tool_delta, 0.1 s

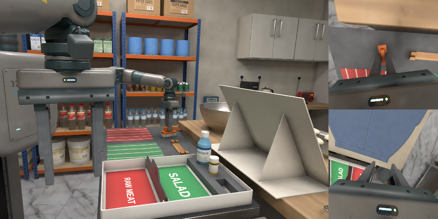R -145 171 338, 0 100 0, -91 0 -42, 61. L 34 337 1220, 0 100 0, 45 0 -89, 15. Base. Camera 387, 0 18 98, 100 -3 0

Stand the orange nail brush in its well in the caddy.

R500500500 L489526470500500509486 B500500500
